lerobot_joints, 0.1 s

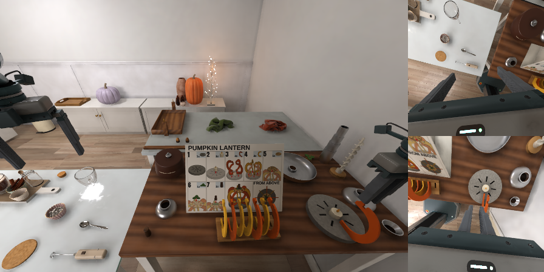R joints 123 82 -112 122 -81 97 34, 434 -474 235, 0 0 -100, 8 -100 0, 19. L joints 136 78 -108 117 111 -110 69, 419 472 352, 0 0 -100, 48 -88 0, 128. Torso joints 743. Base. Camera 142 6 637, 82 6 -56, 8 -100 0
{"right_j1.pos": 123.5, "right_j2.pos": 82.0, "right_j3.pos": -112.1, "right_j4.pos": 121.7, "right_j5.pos": -80.7, "right_j6.pos": 96.9, "right_j7.pos": 34.5, "right_grip.pos": 15, "left_j1.pos": 136.0, "left_j2.pos": 78.2, "left_j3.pos": -108.0, "left_j4.pos": 116.9, "left_j5.pos": 110.6, "left_j6.pos": -109.9, "left_j7.pos": 69.5, "left_grip.pos": 100, "t1.pos": 743.3, "forward.pos": 0.0, "left.pos": 0.0, "turn_left.pos": 0.0}

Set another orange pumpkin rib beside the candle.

{"right_j1.pos": 123.9, "right_j2.pos": 74.3, "right_j3.pos": -110.7, "right_j4.pos": 127.5, "right_j5.pos": -75.9, "right_j6.pos": 94.1, "right_j7.pos": 46.8, "right_grip.pos": 15, "left_j1.pos": 136.0, "left_j2.pos": 78.2, "left_j3.pos": -108.0, "left_j4.pos": 116.8, "left_j5.pos": 110.6, "left_j6.pos": -109.9, "left_j7.pos": 69.4, "left_grip.pos": 100, "t1.pos": 742.6, "forward.pos": -0.1, "left.pos": 0.1, "turn_left.pos": 0.0}
